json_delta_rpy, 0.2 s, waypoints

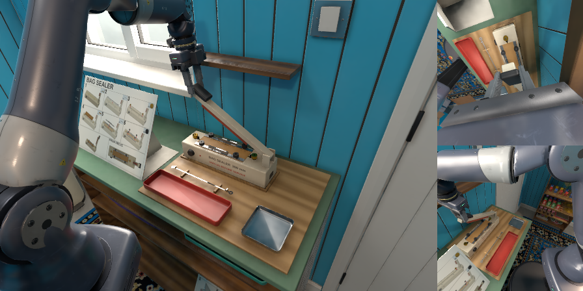R 582 -212 286, -8 -13 -99, 84 -55 0, 38. Base. Camera -168 -311 600, 81 4 -59, 1 -100 -6

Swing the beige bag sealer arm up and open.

{"arm": {"position": {"x": -19.7, "y": -30.2, "z": 40.0}, "rotation": {"roll": -1.3, "pitch": 0.7, "yaw": 0.4}, "grip": 0.24}, "base": {"forward": 0.2, "left": 0.3, "turn_left": 0.0}}
